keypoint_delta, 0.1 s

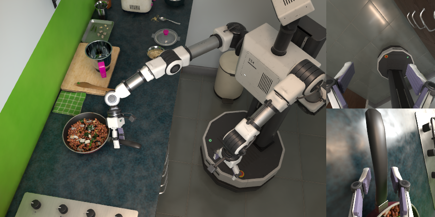R -199 1343 711, 13 70 -70, -38 -61 -69, 40. L 251 1195 526, 0 100 0, -58 0 81, 96. Camera 1384, 0 83 56, 100 0 0

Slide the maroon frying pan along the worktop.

R500499499499501502499502501 L500500500500500500500500500
